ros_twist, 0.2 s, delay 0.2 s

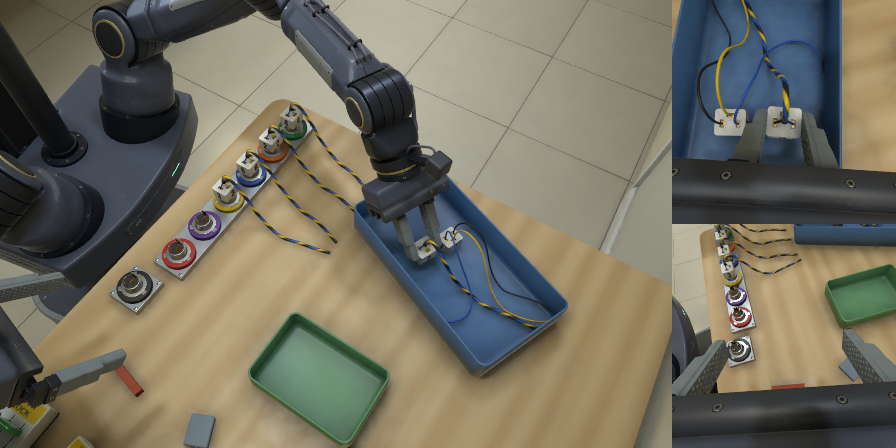R 405 -356 204, 29 69 -66, 91 -41 -2, 110. L 710 -45 50, 48 -35 -81, -58 -81 0, 31. Camera 731 -457 741, -19 49 -85, 93 36 0

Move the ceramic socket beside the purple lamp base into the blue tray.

right_twist: {linear: {x: 0.000, y: 0.000, z: 0.000}, angular: {x: 0.00, y: 0.00, z: 0.00}}
right_gripper: {position: 0.110}
left_twist: {linear: {x: 0.000, y: 0.000, z: -0.027}, angular: {x: 0.00, y: 0.00, z: 0.00}}
left_gripper: {position: 0.000}
